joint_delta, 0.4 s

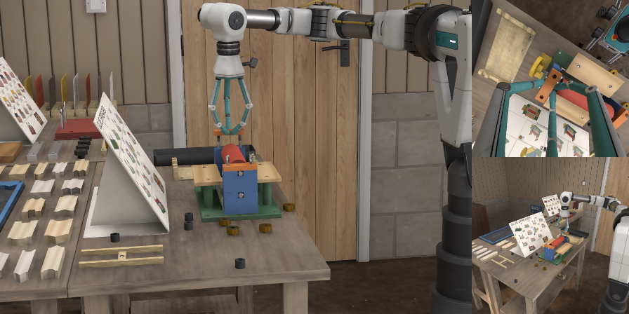R joints 94 68 -84 97 -93 98 120, 505 -369 165, 0 -7 -100, 2 100 -7, 18, tips 0 -21 200, 8 10 197, -7 10 197. Torso joints 332. Base. Camera 754 1628 588, -13 -96 -24, -99 14 -2

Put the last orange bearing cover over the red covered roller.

R488501496500494485500485t500514496i496490497m504491498 B500500500
